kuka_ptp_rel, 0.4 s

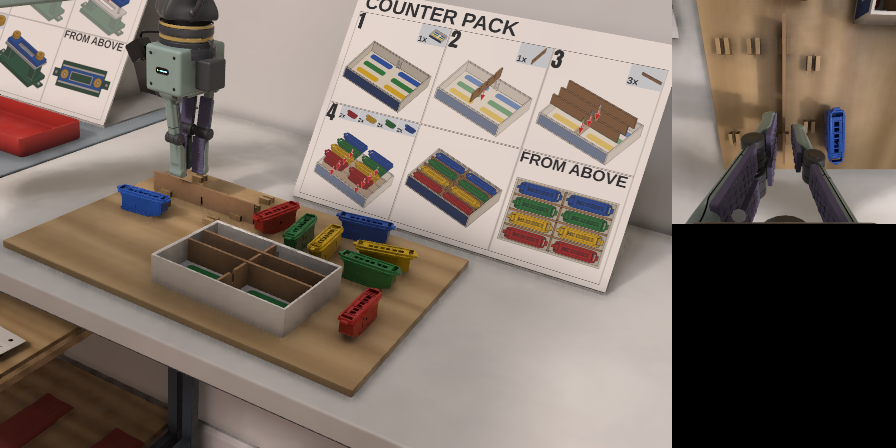R joints -49 101 82 89 -101 -98 53, 771 36 885, 0 0 -100, -100 7 0, 14. Torso joints 582. Camera 44 -477 1236, 83 34 -43, 42 -90 10

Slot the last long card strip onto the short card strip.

PTP_REL {A1 -0.17, A2 -1.48, A3 0.86, A4 1.09, A5 1.37, A6 1.02, A7 -0.56}
